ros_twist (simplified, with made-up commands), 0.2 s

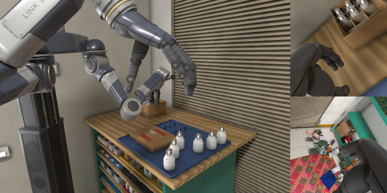R 482 -344 435, 0 0 -100, 100 0 0, 96, tips 15 -12 123, 21 106 124, 4 106 125, -13 107 122, -28 104 102. L 332 466 157, 1 4 -100, 70 -72 -2, 38, tips 14 -21 125, 24 -74 126, 6 -74 126, -10 -40 66, -21 -39 59. Base. Camera 539 -701 510, -22 94 -25, 98 21 -4

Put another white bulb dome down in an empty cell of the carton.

right_twist: {linear: {x: 0.000, y: 0.000, z: 0.000}, angular: {x: 0.00, y: 0.00, z: 0.00}}
right_gripper: {position: 0.096}
right_thumb: {thumb_x: 0.000, thumb_y: 0.000, thumb_z: 0.000}
right_index: {index_x: 0.000, index_y: 0.000, index_z: 0.000}
right_middle: {middle_x: 0.000, middle_y: 0.000, middle_z: 0.000}
right_ring: {ring_x: 0.000, ring_y: 0.000, ring_z: 0.000}
right_little: {little_x: 0.000, little_y: 0.000, little_z: 0.000}
left_twist: {linear: {x: 0.125, y: -0.202, z: -0.003}, angular: {x: 0.05, y: -0.06, z: -0.16}}
left_gripper: {position: 0.037}
left_thumb: {thumb_x: 0.000, thumb_y: 0.000, thumb_z: 0.000}
left_index: {index_x: 0.000, index_y: 0.000, index_z: 0.000}
left_middle: {middle_x: 0.000, middle_y: 0.000, middle_z: 0.000}
left_ring: {ring_x: 0.000, ring_y: 0.000, ring_z: 0.000}
left_little: {little_x: 0.000, little_y: 0.000, little_z: 0.000}
cmd_vel: {linear: {x: 0.000, y: 0.000}, angular: {z: 0.00}}
